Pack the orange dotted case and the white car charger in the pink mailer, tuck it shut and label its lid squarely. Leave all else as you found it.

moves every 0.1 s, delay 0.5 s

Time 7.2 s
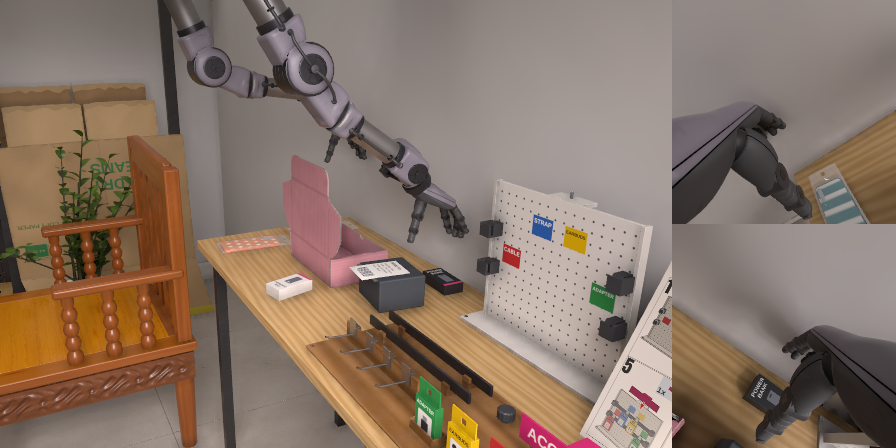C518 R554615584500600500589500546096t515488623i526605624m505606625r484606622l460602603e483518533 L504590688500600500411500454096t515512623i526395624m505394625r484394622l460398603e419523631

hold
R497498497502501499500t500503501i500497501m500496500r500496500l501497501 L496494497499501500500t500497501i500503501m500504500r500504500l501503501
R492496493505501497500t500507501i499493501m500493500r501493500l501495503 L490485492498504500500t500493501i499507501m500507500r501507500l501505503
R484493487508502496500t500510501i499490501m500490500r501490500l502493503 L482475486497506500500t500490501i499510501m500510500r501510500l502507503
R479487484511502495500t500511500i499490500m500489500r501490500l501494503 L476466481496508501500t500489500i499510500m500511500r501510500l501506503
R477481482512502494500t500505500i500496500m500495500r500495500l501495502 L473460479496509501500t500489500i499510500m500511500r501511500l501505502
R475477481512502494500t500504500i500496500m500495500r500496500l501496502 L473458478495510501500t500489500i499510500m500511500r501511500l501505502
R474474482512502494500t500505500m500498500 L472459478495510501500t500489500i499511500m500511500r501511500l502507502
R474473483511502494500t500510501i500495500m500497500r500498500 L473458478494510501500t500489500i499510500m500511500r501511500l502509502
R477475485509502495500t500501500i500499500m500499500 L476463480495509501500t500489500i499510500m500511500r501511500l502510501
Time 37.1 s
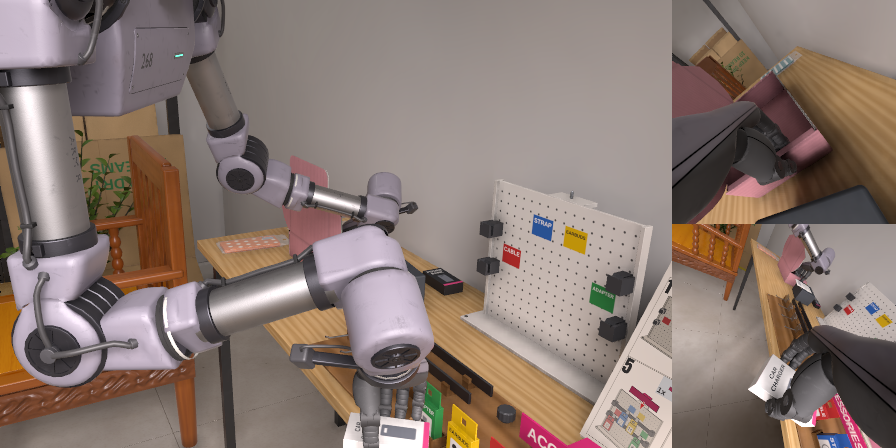C518 R509611397500600500514500599047t516514624i523575626m505575625r487575622l467571609e432572386 L515633587500600500546500411006t515466625i521445626m505446626r489446622l471447610e453563535

L474500491500513500500
L472500491500514500500t501482494l500502499
L472500492500514500500
L472500493500514500500
L472500493499515500500
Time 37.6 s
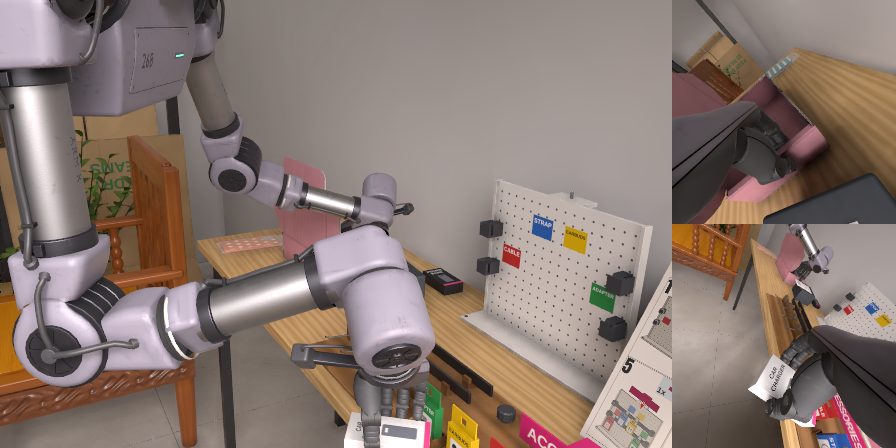C518 R510611397500600500514500599047t516514624i523575626m505575625r487575622l467571609e432572386 L512633586500600500540500409005t516465624i521444625m505446625r489447622l471449610e447563536

L472500494499515500500i499511496m500506497l500499500
L472500495500514500500
L471500495500515500500
L472500496500515500500
L475500497500513500500
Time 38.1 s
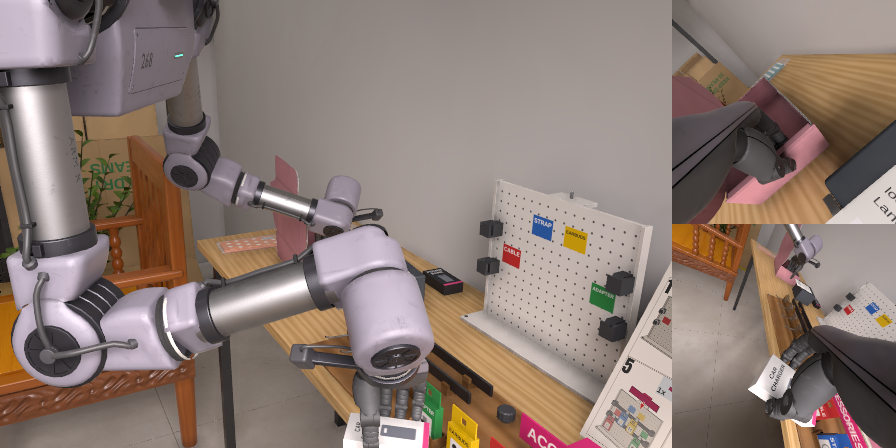C518 R509611397500600500514500599047t516514624i523575626m505575625r487575622l467571609e432572386 L498633581500600501517501401005t516464624i521444625m505446625r489447621l471450609e425561539

L479500498499511500500
L487500499499507500500
hold
L501500500500500500500
L501500499
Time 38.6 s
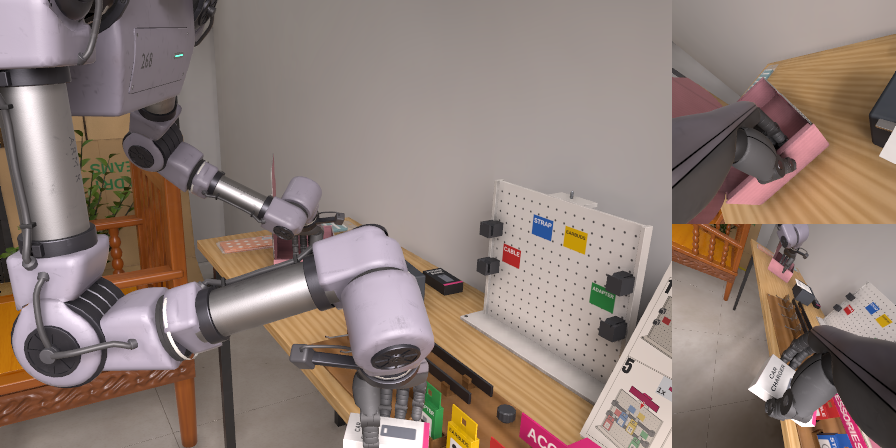C518 R509611397500600500514500599047t516514624i523575626m505575625r487575622l467571609e432572386 L484633578500600500491500400005t516464624i521444625m505446625r489447621l471449609e406552545

hold
L500500500500503500500t500483494
L500500500500506500500
L500500500500509500500
L500500499500510500500
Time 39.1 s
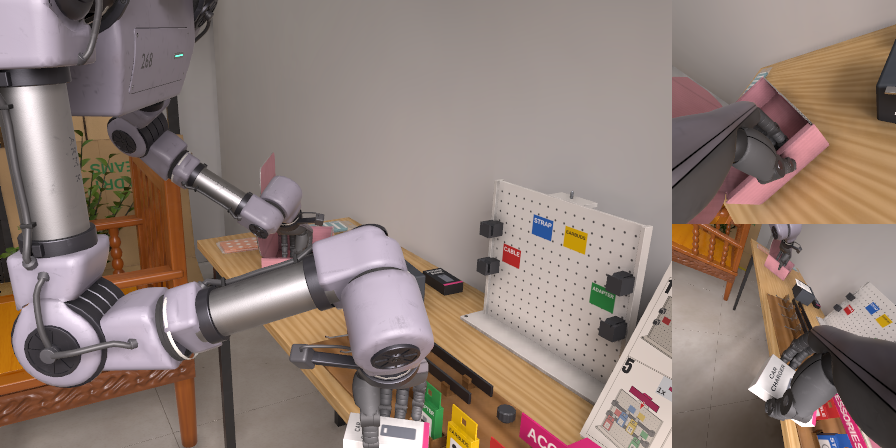C518 R509611397500600500514500599047t516514624i523575626m505575625r487575622l467571609e432572386 L478633578500600500480500402005t516464624i521444625m505446625r489447621l471449609e400547547

L500500499500509500500
L501500499500508500500
hold
L500500500500502500500
hold
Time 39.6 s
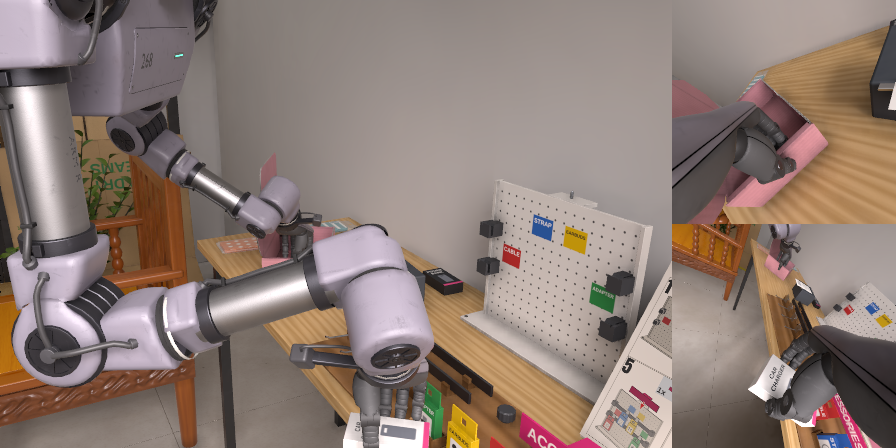C518 R509611397500600500514500599047t516514624i523575626m505575625r487575622l467571609e432572386 L478633578500600500473500404004t516464624i521444626m505446625r489448621l471449609e399546548

Lt499483494r500501500
Lt499487496i499509497m500504498
Lt500496499i500503499m500501499r500501500
Lt500501500i500499500m500499500r500499500
Ll500499500
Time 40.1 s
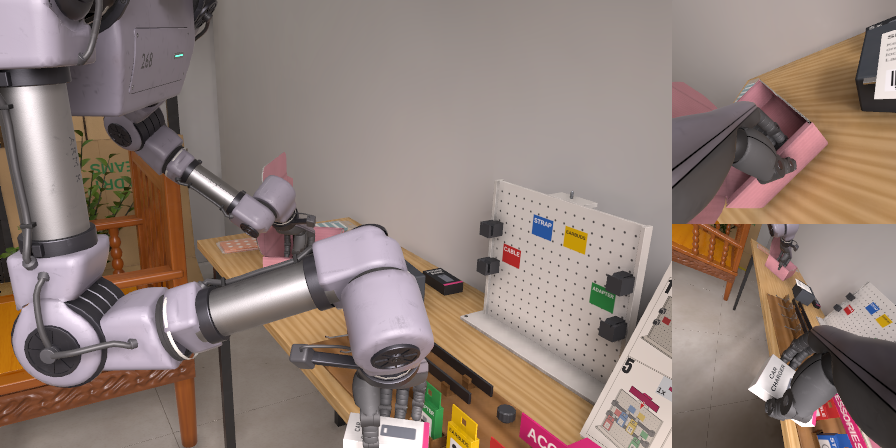C518 R509611397500600500514500599047t516514624i523575626m505575625r487575622l467571609e432572386 L478633577500600500463500407004t516464625i521444626m505446625r489448621l471449609e397544549

Li500499500m500499500r500498500l500498500
Lt500501500i500499500m500499500r500498500
Lt500503500i500497500m500497500r500496500l499496500
Lt500507499i501493499m500492500r499492500l498492500
Lt499508499i501491499m500489500r499492500l498489500
Lt499510500i501490500m500488500r499489500l497485501
Lt499510500i501490500m500488500r499487500l498488501
Lt499511500i501489500m500488500l497486500
Lt500511500i501489500m500488500r499485500l497488500
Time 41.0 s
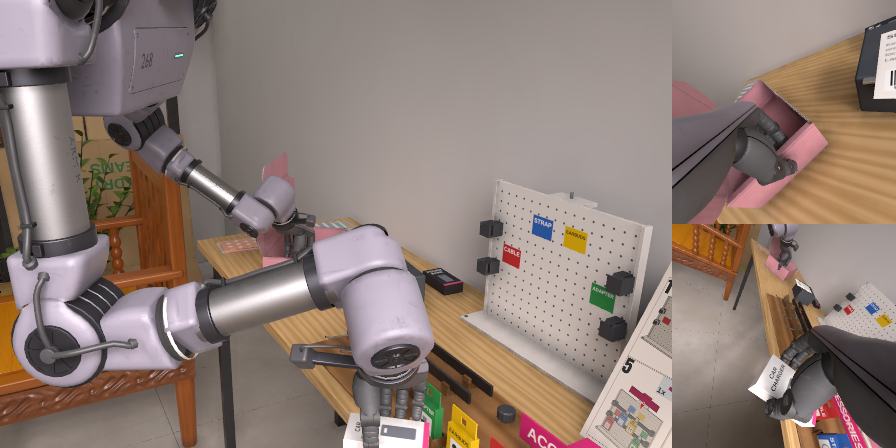C518 R509611397500600500514500599047t516514624i523575626m505575625r487575622l467571609e432572386 L478633577500600500463500407010t516467625i521441626m505444625r489446621l471447609e397544549

Lt500511500i501489500m500489500r499487501l498489500
Lt500511500i501489500m500489500r499486500l497488500
Lt500512500i501489500m500489500r499487500l498489499
Lt500512500i501489500m500489500r499488500l498490497
Lt500512500i501489500m500489500r499489500l498491497
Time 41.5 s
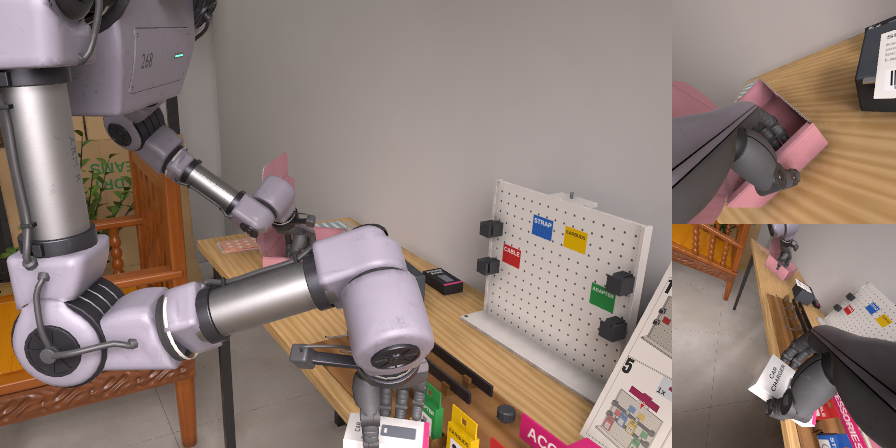C518 R509611397500600500514500599047t516514624i523575626m505575625r487575622l467571609e432572386 L478633577500600500463500407039t515481624i523427625m505426625r487429621l467429610e397544549

Lt500511499i501491500m500489500r499489500l498491496
Lt500509499i501493500m500490500r499490500l498493497
Lt500505499l499495498
Li500497500
Li500498500
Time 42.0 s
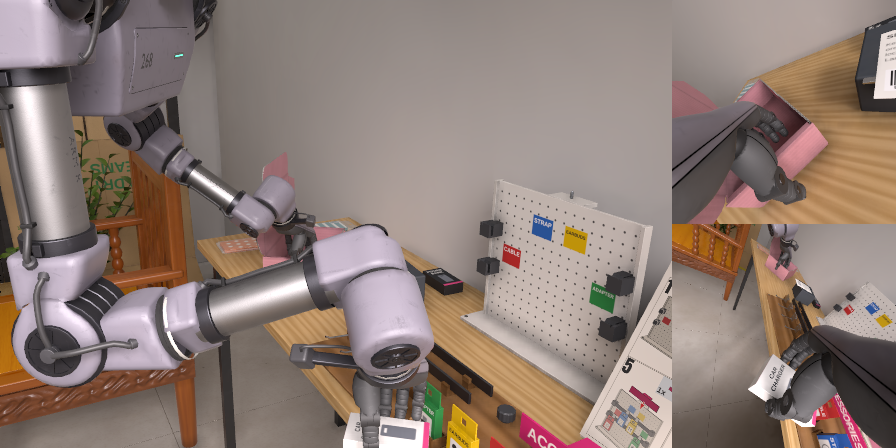C518 R509611397500600500514500599047t516514624i523575626m505575625r487575622l467571609e432572386 L478633577500600500463500407075t515498624i525409625m505409625r485409622l463410609e397544549

hold
hold
hold
hold
hold
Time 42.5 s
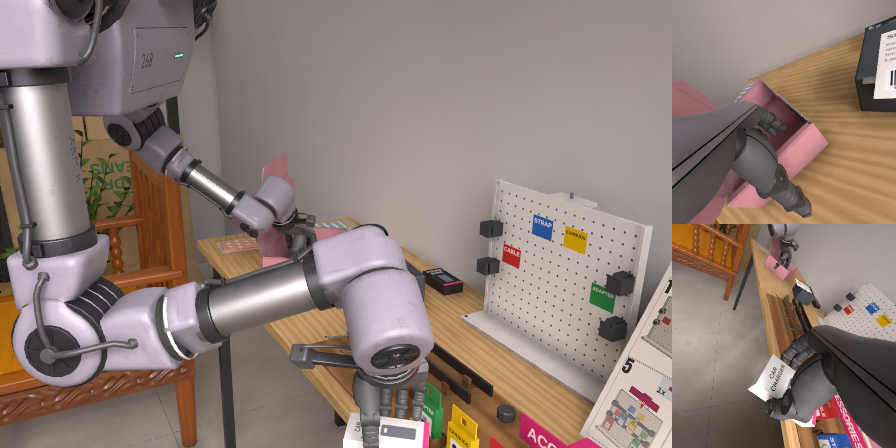C518 R509611397500600500514500599047t516514624i523575626m505575625r487575622l467571609e432572386 L478633577500600500463500407096t515511623i526398625m505396625r484396622l461400604e397544549

L500498500
L500488500
L500476500
L500468499
L498468495499500500500
L492474479497500500500
L485482464495501500500
L481489452493501499500
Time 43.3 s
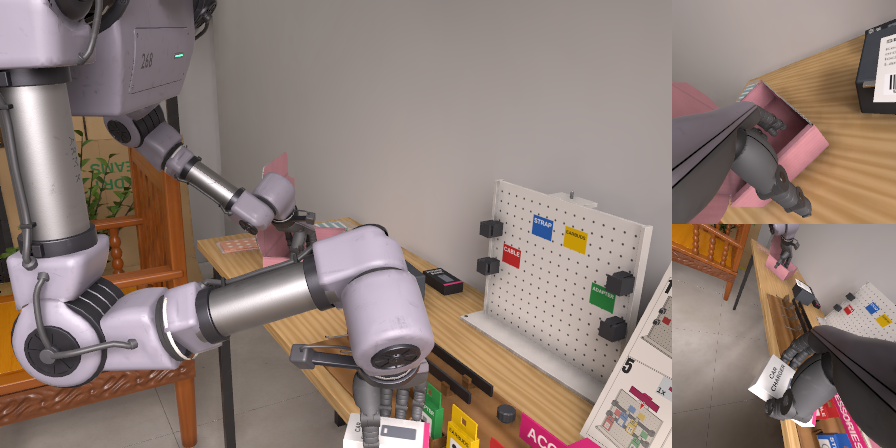C518 R509611397500600500514500599047t516514624i523575626m505575625r487575622l467571609e432572386 L478629577500600500463500407096t515511623i526396625m505396625r484395622l461400604e397543551

L479492449493500499500
L478490450493499499500
L474490452495497500500
L467493460497495503500
L460501470500493506500
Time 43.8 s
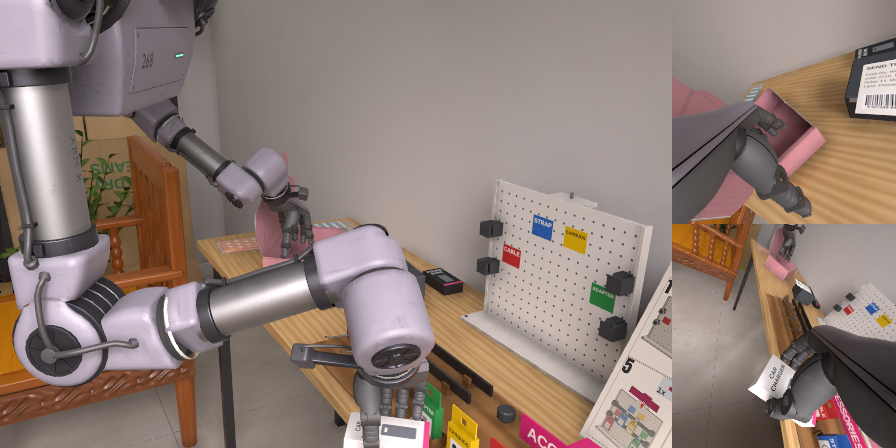C518 R509611397500600500514500599047t516514624i523575626m505575625r487575622l467571609e432572386 L474616567500600496462496407096t515511623i526396625m505396625r484395622l461400604e394529560

L458514491505492509500
L458526509508492511500
L461530522510493512500
L462529528512494512500
L464524533513495510500
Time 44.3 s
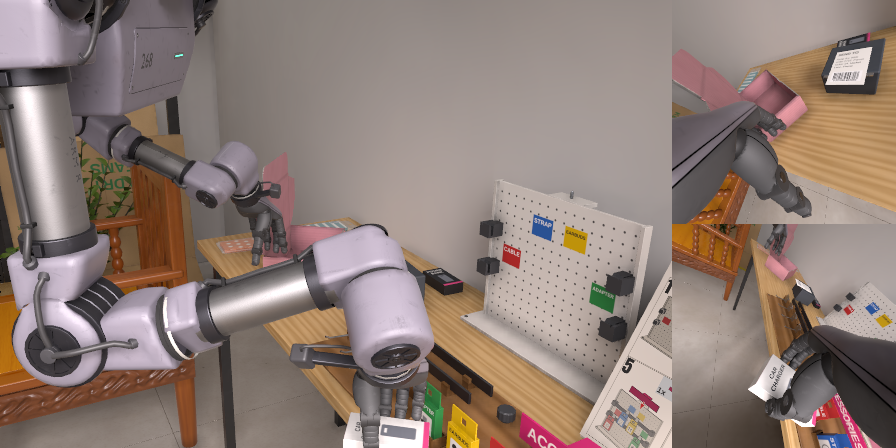C518 R509611397500600500514500599047t516514624i523575626m505575625r487575622l467571609e432572386 L460612543500599488468488406096t515511623i526396625m505396625r484395622l461400604e376535536

L465519536514495509500
L464513542515494507500
L468508544515494504500
L470506547514493500500
L473506548511493498500
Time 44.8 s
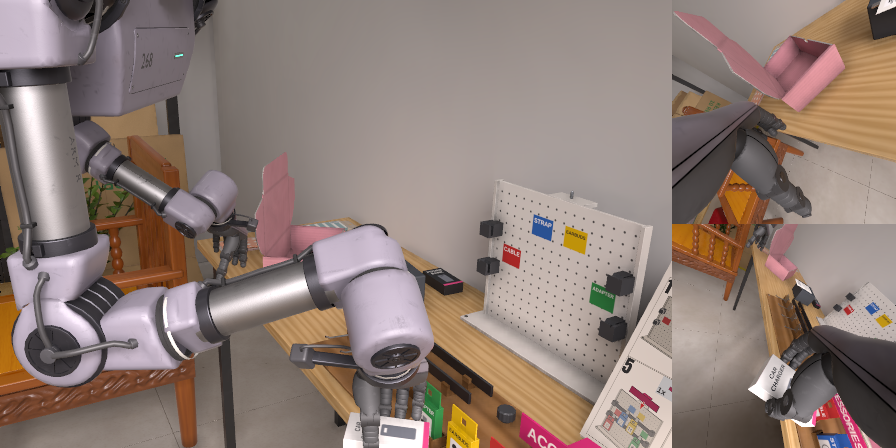C518 R509611397500600500514500599047t516514624i523575626m505575625r487575622l467571609e432572386 L439625551482598503481499402096t515511623i526396625m505396625r484395622l461400604e371537523

L476508551507491496500
L480509552504490495500
L485510554501488494500
L489510555498487494500
L494508557497487493500
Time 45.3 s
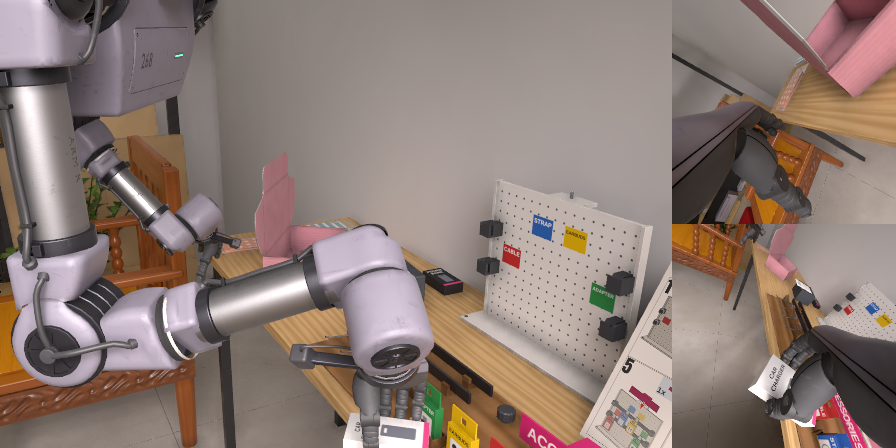C518 R509611397500600500514500599047t516514624i523575626m505575625r487575622l467571609e432572386 L422630574473593524492522403096t515511623i526396625m505396625r484395622l461400604e373535531

L499505557497487493500
L504500557496488492500
L510495557496489491500
L517490555496490491500
L523488550496492490500
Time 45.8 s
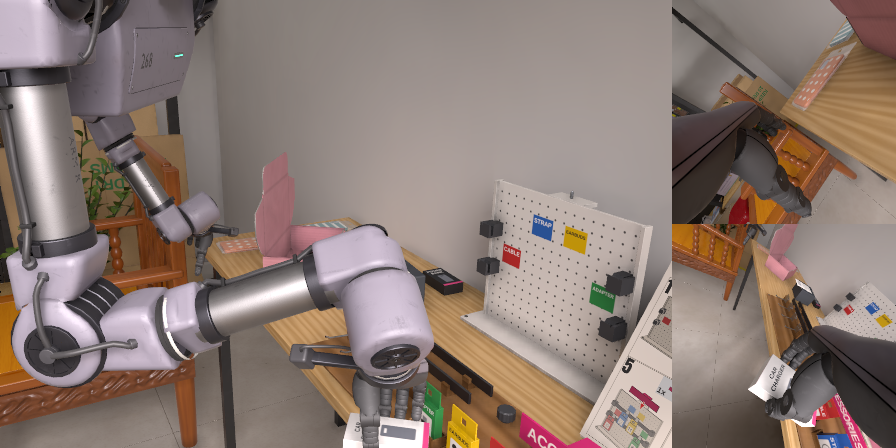C518 R509611397500600500514500599047t516514624i523575626m505575625r487575622l467571609e432572386 L413636601478595521513524404096t515511623i526396625m505396625r484395622l461400604e381530548

L529484545496495490500
L531482540497498490500
L529484531497500491500
L524488523498501493500
L515493512
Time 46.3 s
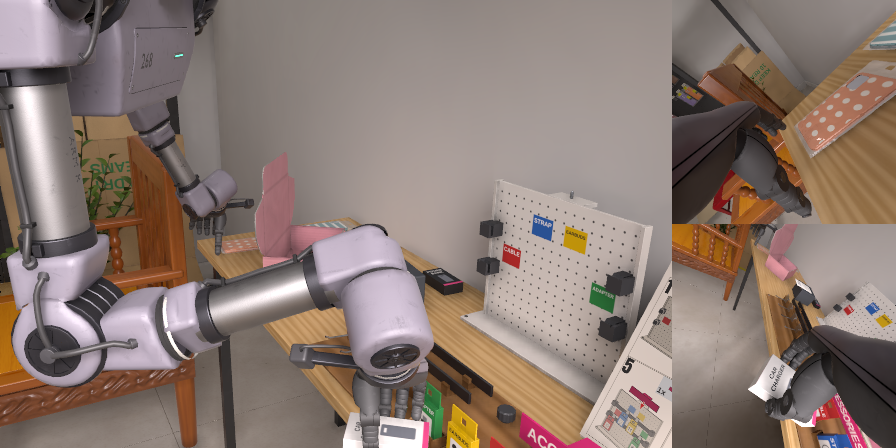C518 R509611397500600500514500599047t516514624i523575626m505575625r487575622l467571609e432572386 L418634630490599511536514408096t515511623i526396625m505396625r484395622l461400604e395526563

L505497504500500499500
hold
hold
L501511500
L502522499500501500500
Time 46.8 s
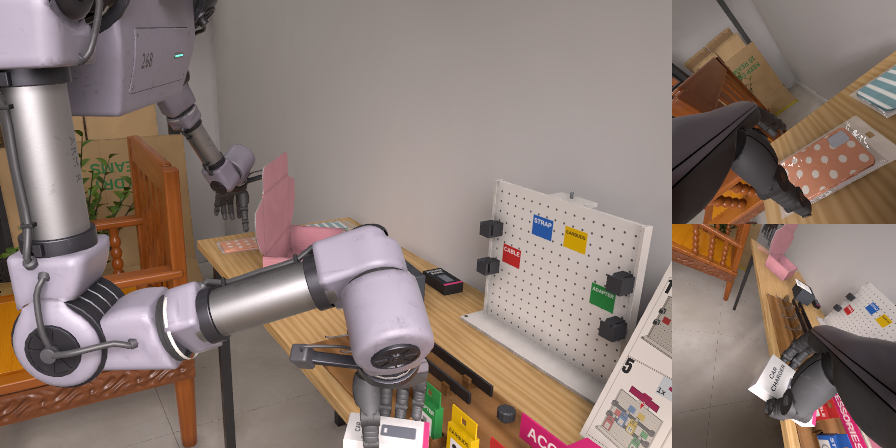C518 R509611397500600500514500599047t516514624i523575626m505575625r487575622l467571609e432572386 L432627647505600505539503408096t515511623i526396625m505396625r484395622l461400604e407522572

L502529497
L501529498
L501524500
L501518499
L500513500
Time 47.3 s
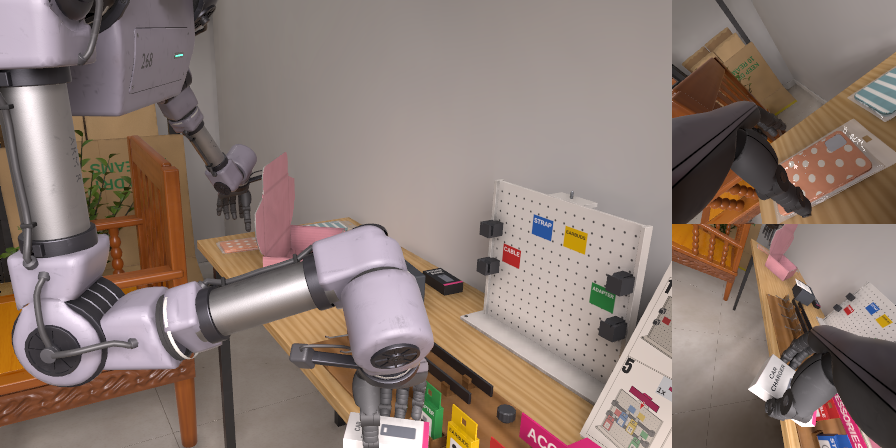C518 R509611397500600500514500599047t516514624i523575626m505575625r487575622l467571609e432572386 L433629647506600505539503408096t515511623i526396625m505396625r484395622l461400604e408523571

L499511500
L500507500
hold
hold
Lt501499501
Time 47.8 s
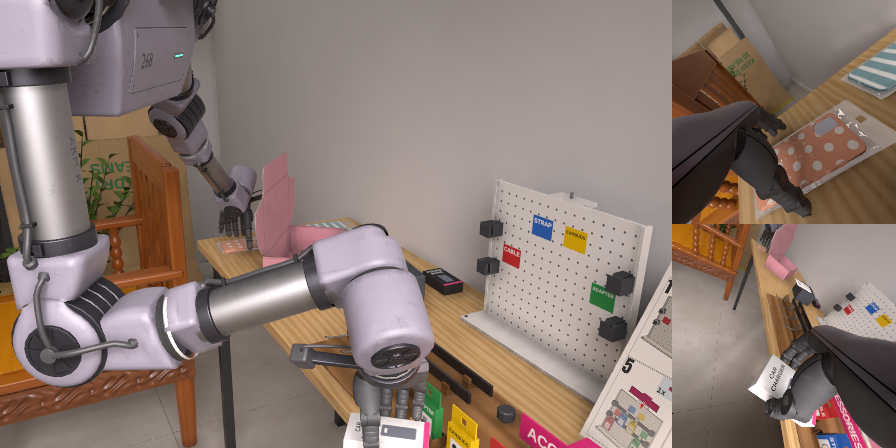C518 R509611397500600500514500599047t516514624i523575626m505575625r487575622l467571609e432572386 L434641646506600505538502408096t515511623i526396625m505396625r484395622l461400604e416541562

Lt501493501i500501500m500502500r500501500l500502501
Lt500491501i500504500m500506500r500504500l501504502
L501501498t500495501i500505500l501504502
Lt500494501i500505500m500507501r500504500l501504502
Li499505500m500507501r500504500l501504502
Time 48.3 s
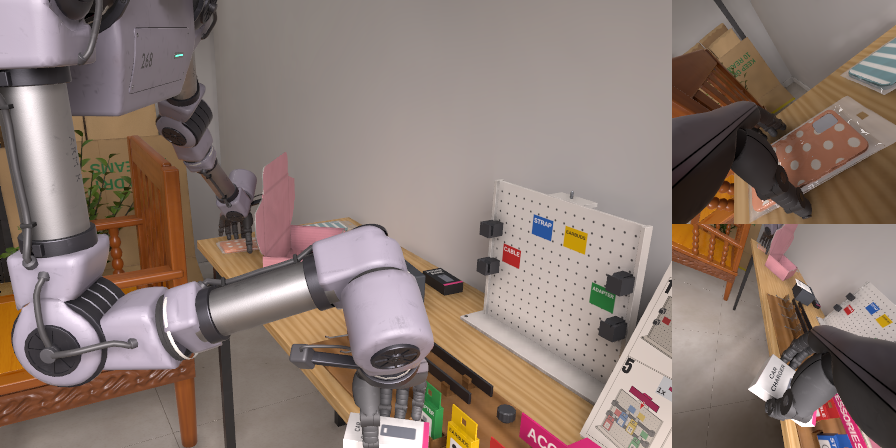C518 R509611397500600500514500599047t516514624i523575626m505575625r487575622l467571609e432572386 L433643647505600506538503408096t515512623i526396625m505397625r484395622l461400604e420545560

Li499505500m500507501r500504500l501504502
Li500505500r500504500l501504502
Lt500496500i500505500m500506500r500504500l501504501
Lt500493500i499505500r500505500l501505501
L500502498t500492501i500505500m500505500r500505500l501505501
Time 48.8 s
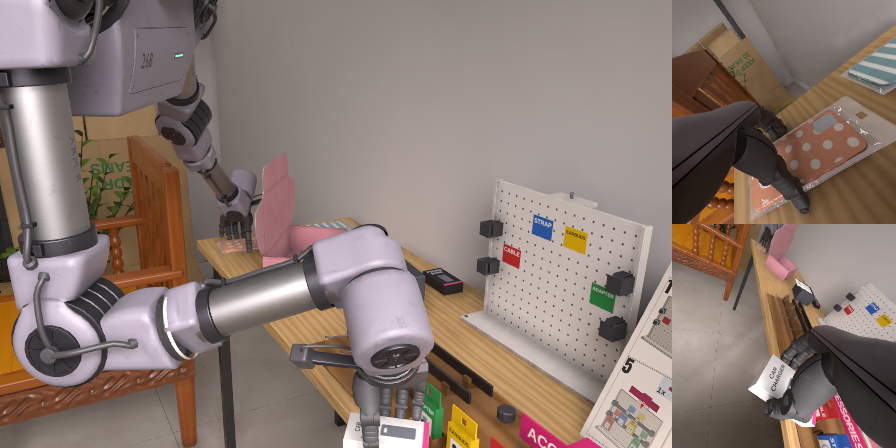C518 R509611397500600500514500599047t516514624i523575626m505575625r487575622l467571609e432572386 L433643647505600505538503408090t515507624i525403625m505400625r484400622l462405607e419544560

Li500505500m500506501r500505500l501506500
Lt501492501i500501500r500505500l501505500
Lt501497500r500505500l501504500
Lm500505500r500505500l501505500
L500502498r500499500l501505500
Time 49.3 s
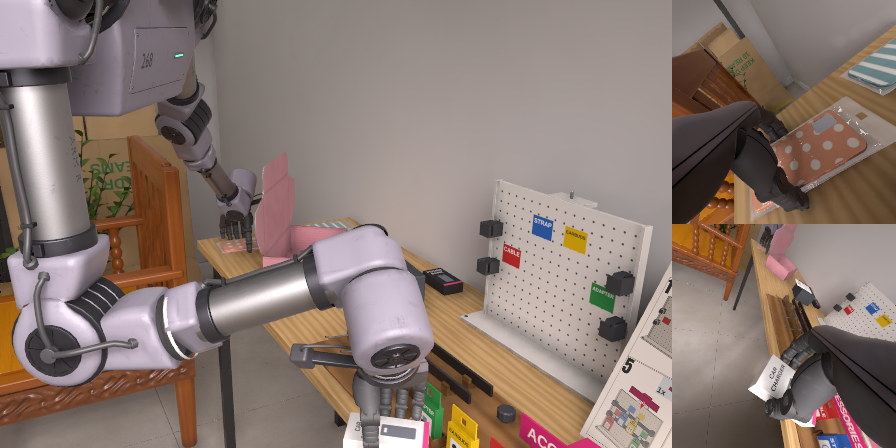C518 R509611397500600500514500599047t516514624i523575626m505575625r487575622l467571609e432572386 L434642647505600505538503408082t514505624i524411625m505406625r485407622l464413609e419544560

L500498498t500498501m500505500r500499500l501504500
L501493498m500505500l501504500
L500488499t500496501i500501500m500499500l500501500
L500483501t500489501i500504500m500501500r500501500l498493500
L500476501t501482501i499507500m500502500
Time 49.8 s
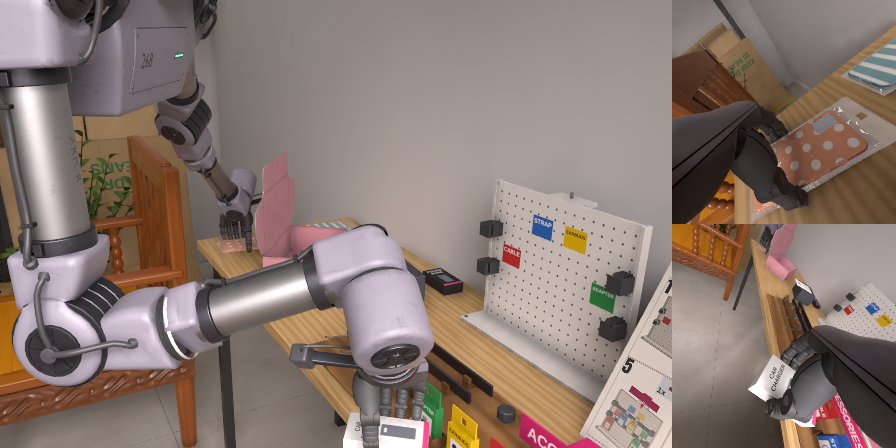C518 R509611397500600500514500599047t516514624i523575626m505575625r487575622l467571609e432572386 L433642647505600505538503408078t515503624i524411625m505409625r486412622l465421609e419544560

L500471501t501478500i499511500m500506499r500502500
L499471500t501480500r500503500
L500475500
L501484499m500506500
hold
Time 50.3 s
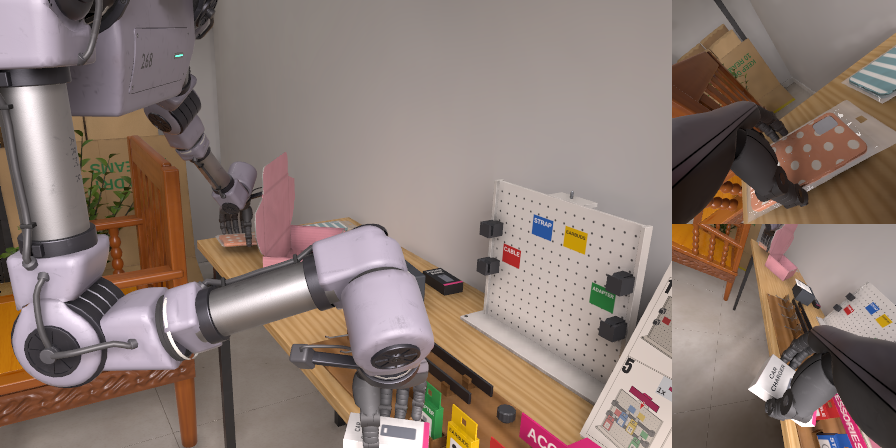C518 R509611397500600500514500599047t516514624i523575626m505575625r487575622l467571609e432572386 L434637647505600505538503408076t515501624i524411625m505411625r485411622l465421610e413538563

L500500499
Rt500515498i500491498l499499500
Ri500491498l499499500
Ri500491498l499499500
Ri500491499l499499500 L496502494500499501500
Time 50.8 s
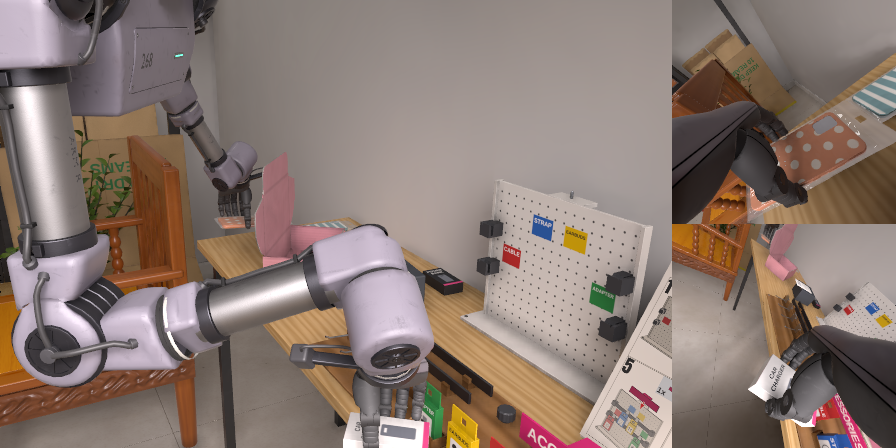C518 R509611397500600500514500599047t516514624i523575626m505575625r487575622l467571609e432572386 L434625647506600505538503408074t515500624i524411625m505411625r485411622l464417609e407520573

Ri500492499l499499500 L489505484502497503500
Ri500492499l499499500 L479509471503494506500
Ri500491499r499499500l499499500 L472512461504492507500
Ri500491499l499499500 L469512456505491508500
Ri500491499l499499500 L469511452506491508500
